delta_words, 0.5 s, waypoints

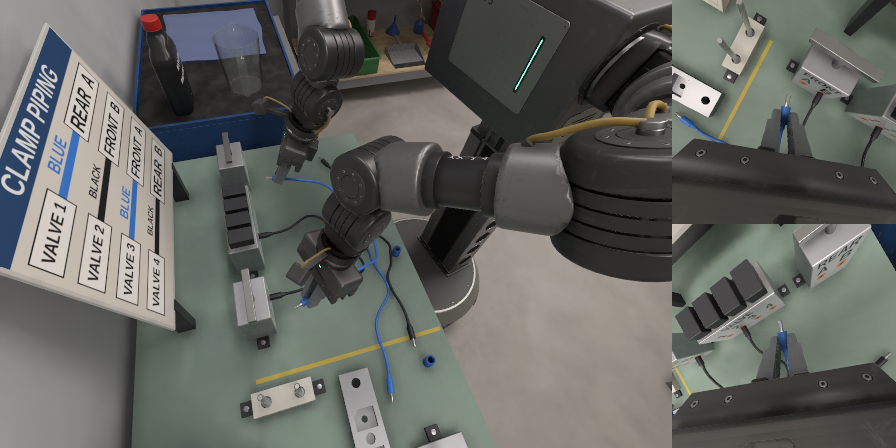R -104 546 492, -39 92 -8, 3 10 99, 11. L -25 562 219, -32 93 -20, -54 0 84, 11. Camera 680, 3 83 56, 100 -4 0

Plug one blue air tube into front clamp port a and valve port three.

R left 12 down 74 near 46 tipnear 3 ccw 18 close 11 L left 21 down 62 away 3 cw 16 close 11
